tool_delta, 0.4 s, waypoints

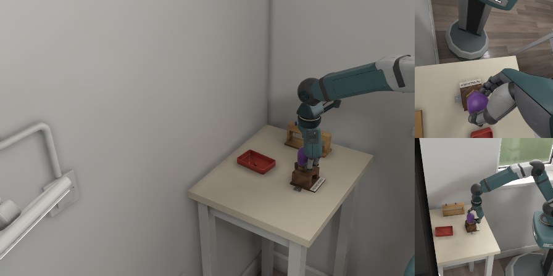R 272 817 1233, -2 80 60, 2 60 -80, 49, tips 15 8 125, 22 71 125, 4 74 125. Camera 923, -2 51 86, 100 5 0

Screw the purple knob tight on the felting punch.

R492498503500560579485t501508500i499497499m500495499
